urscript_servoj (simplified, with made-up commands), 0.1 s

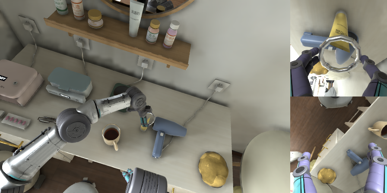R joints 147 -7 47 62 -19 -90 -46, 326 14 1060, 0 0 -100, 0 100 0, 83, tips 0 -50 96, 8 49 97, -8 49 97. L joints 109 21 35 35 -21 -62 -136, 522 218 901, 33 -29 -90, 66 76 -1, 62, tips 0 39 96, 8 -34 96, -8 -34 96. Torso joints 236. Camera 277 43 1553, 38 36 -85, 85 -49 17
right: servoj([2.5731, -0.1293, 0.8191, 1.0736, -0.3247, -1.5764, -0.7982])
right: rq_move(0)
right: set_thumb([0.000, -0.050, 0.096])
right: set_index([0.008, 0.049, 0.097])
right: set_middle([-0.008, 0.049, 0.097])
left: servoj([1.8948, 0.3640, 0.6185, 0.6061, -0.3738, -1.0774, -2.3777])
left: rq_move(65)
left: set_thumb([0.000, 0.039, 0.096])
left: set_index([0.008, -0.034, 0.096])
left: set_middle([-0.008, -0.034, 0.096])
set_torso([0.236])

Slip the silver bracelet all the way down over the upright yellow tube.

left: servoj([1.8819, 0.3741, 0.6161, 0.6367, -0.3752, -1.0394, -2.3809])
left: rq_move(111)
left: set_thumb([0.000, 0.030, 0.096])
left: set_index([0.008, -0.027, 0.096])
left: set_middle([-0.008, -0.027, 0.096])
